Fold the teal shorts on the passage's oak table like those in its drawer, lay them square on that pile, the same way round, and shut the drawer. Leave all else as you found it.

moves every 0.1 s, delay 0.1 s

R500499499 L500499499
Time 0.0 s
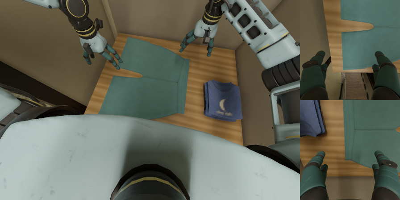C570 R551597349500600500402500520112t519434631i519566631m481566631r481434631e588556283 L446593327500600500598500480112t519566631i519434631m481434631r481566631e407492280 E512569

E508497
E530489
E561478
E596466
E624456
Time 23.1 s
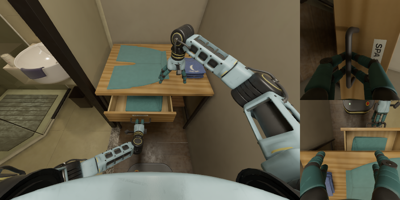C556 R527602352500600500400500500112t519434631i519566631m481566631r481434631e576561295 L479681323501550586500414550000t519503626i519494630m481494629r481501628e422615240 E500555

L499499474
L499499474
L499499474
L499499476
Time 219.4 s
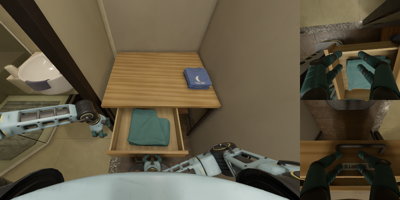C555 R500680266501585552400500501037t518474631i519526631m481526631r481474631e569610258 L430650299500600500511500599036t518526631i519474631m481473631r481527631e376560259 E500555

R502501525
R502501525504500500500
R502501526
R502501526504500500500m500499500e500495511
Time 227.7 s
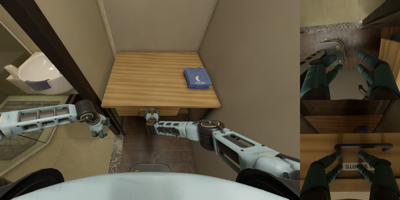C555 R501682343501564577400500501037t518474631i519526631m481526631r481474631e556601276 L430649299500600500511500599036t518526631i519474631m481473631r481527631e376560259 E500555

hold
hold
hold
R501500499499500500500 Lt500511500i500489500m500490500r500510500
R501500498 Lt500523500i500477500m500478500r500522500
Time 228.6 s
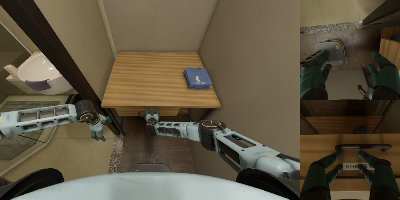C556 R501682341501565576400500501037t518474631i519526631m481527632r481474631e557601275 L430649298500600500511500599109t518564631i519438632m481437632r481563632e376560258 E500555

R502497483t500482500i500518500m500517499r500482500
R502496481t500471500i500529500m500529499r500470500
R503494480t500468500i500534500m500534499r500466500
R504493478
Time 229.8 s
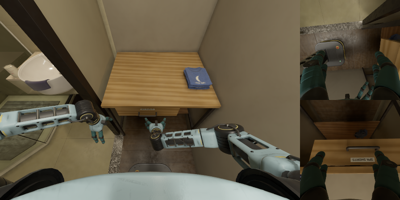C556 R508672319501566575400500501112t518434631i519566631m481566631r481434631e575600272 L430649298500600500511500599112t518566631i519434631m481434631r481566631e376560258 E500555

R525476475498500500500
R523476477
R522477480498501500500
R521478482
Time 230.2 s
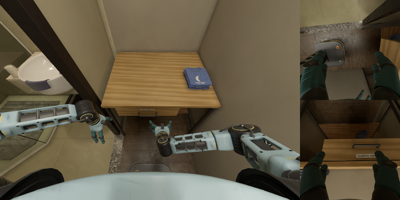C555 R516665311501568574400500501112t518434631i519566631m481566631r481434631e585597270 L430649298500600500511500599112t518566631i519434631m481434631r481566631e375560258 E500555

R519478484498500499500
R518479485
R517480486498500500500
R516482487
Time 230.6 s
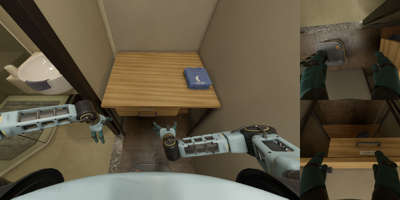C555 R522658306501569572400500501112t518434631i519566631m481566631r481434631e593593268 L430649298500600500511500599112t518566631i519434631m481434631r481566631e375560258 E500555

R514483489499501500500e515488498
R512485491499500500500
R510487493
R509489494499500499500
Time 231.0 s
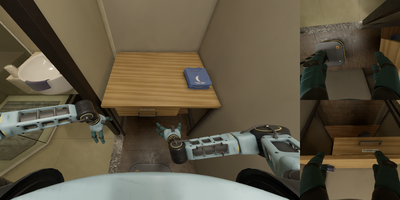C555 R526653303501571571400500501112t518434631i519566631m481566631r481434631e598589267 L430650299500600500511500599112t518566631i519434631m481434631r481566631e375560258 E500555

R507492496
R505494497
hold
hold
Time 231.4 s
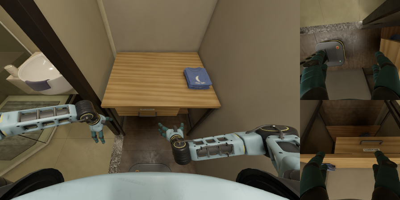C555 R528650302501571570400501501112t518434631i519566631m481566631r481434631e599588266 L430650298500600500511500599112t518566631i519434631m481434631r481566631e375560259 E500555

hold
hold
hold
hold
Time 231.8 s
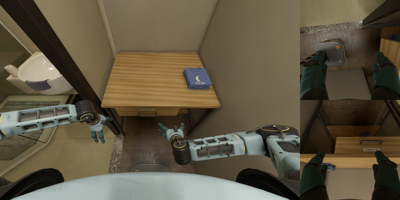C555 R528650302501571570400501501112t518434631i519566631m481566631r481434631e599588266 L430650298500600500511500599112t518566631i519434631m481434631r481566631e375560258 E500555

hold
hold
hold
hold
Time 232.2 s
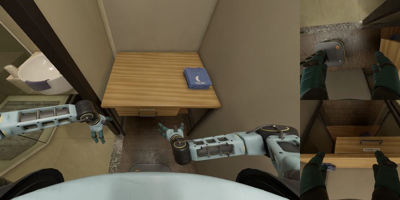C555 R528650302501571570400501501112t518434631i519566631m481566631r481434631e599588266 L430650298500600500511500599112t518566631i519434631m481434631r481566631e375560258 E500555

done
